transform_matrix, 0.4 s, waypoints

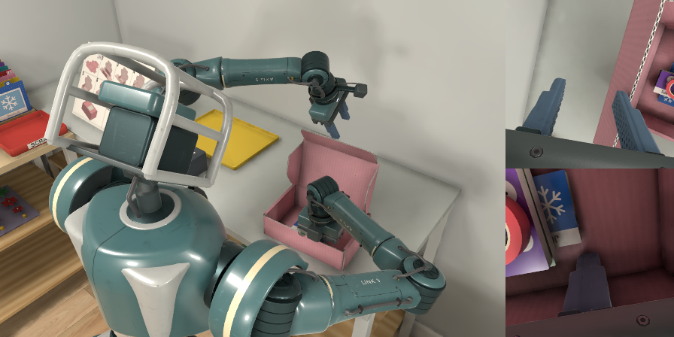R 438 -116 15, 6 0 -100, 5 -100 1, 0. L 589 -65 307, 48 -13 -87, -88 -4 -48, 50. Base. Camera -295 -470 882, 63 49 -60, 60 -80 -2
right matrix: 0.997 0.046 0.062 0.438 0.046 -0.999 -0.004 -0.116 0.062 0.007 -0.998 0.015; gripper: 0.000
left matrix: -0.030 -0.875 0.483 0.589 -0.991 -0.037 -0.128 -0.065 0.130 -0.483 -0.866 0.307; gripper: 0.050
base: 0.000 0.000 0.000

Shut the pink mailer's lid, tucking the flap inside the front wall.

right matrix: 0.997 0.045 0.059 0.437 0.046 -0.999 -0.004 -0.116 0.059 0.007 -0.998 0.005
left matrix: 0.000 -0.963 0.269 0.561 -0.990 -0.039 -0.138 -0.065 0.144 -0.266 -0.953 0.275
